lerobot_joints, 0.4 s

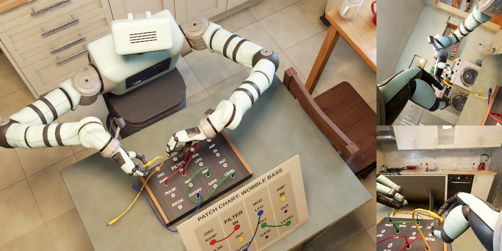R joints 95 99 -47 129 101 -61 115, 520 -180 223, 23 69 -69, 96 -26 5, 0, tips 14 29 90, 16 46 92, 5 38 53. L joints 114 49 -65 88 -50 46 110, 534 -93 246, 19 -59 -78, 28 80 -54, 12, tips 13 -22 105, 13 -57 105, 5 -36 63. Torso joints 123. Base. Camera 988 -278 1414, -40 21 -89, 49 87 -2
{"right_j1.pos": 94.9, "right_j2.pos": 98.7, "right_j3.pos": -47.0, "right_j4.pos": 128.6, "right_j5.pos": 100.7, "right_j6.pos": -61.1, "right_j7.pos": 114.6, "right_grip.pos": 0, "right_thumb_x.pos": 14.2, "right_thumb_y.pos": 28.9, "right_thumb_z.pos": 90.5, "right_index_x.pos": 15.6, "right_index_y.pos": 45.9, "right_index_z.pos": 91.8, "right_middle_x.pos": 5.5, "right_middle_y.pos": 37.7, "right_middle_z.pos": 53.1, "left_j1.pos": 114.3, "left_j2.pos": 49.4, "left_j3.pos": -65.0, "left_j4.pos": 87.6, "left_j5.pos": -50.4, "left_j6.pos": 46.4, "left_j7.pos": 109.7, "left_grip.pos": 15, "left_thumb_x.pos": 12.9, "left_thumb_y.pos": -21.8, "left_thumb_z.pos": 104.7, "left_index_x.pos": 12.8, "left_index_y.pos": -56.6, "left_index_z.pos": 105.1, "left_middle_x.pos": 5.5, "left_middle_y.pos": -36.2, "left_middle_z.pos": 62.6, "t1.pos": 123.2, "forward.pos": 0.0, "left.pos": 0.0, "turn_left.pos": 0.0}

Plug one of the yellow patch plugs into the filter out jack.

{"right_j1.pos": 89.7, "right_j2.pos": 99.1, "right_j3.pos": -47.0, "right_j4.pos": 129.8, "right_j5.pos": 94.4, "right_j6.pos": -49.1, "right_j7.pos": 123.1, "right_grip.pos": 0, "right_thumb_x.pos": 16.2, "right_thumb_y.pos": 34.9, "right_thumb_z.pos": 87.4, "right_index_x.pos": 16.7, "right_index_y.pos": 40.3, "right_index_z.pos": 88.4, "right_middle_x.pos": 5.5, "right_middle_y.pos": 37.5, "right_middle_z.pos": 53.3, "left_j1.pos": 118.3, "left_j2.pos": 45.1, "left_j3.pos": -67.7, "left_j4.pos": 88.4, "left_j5.pos": -49.3, "left_j6.pos": 39.3, "left_j7.pos": 121.9, "left_grip.pos": 15, "left_thumb_x.pos": 12.6, "left_thumb_y.pos": -21.3, "left_thumb_z.pos": 103.9, "left_index_x.pos": 12.7, "left_index_y.pos": -56.4, "left_index_z.pos": 105.1, "left_middle_x.pos": 5.4, "left_middle_y.pos": -36.3, "left_middle_z.pos": 62.7, "t1.pos": 123.2, "forward.pos": 0.0, "left.pos": -0.1, "turn_left.pos": 0.0}
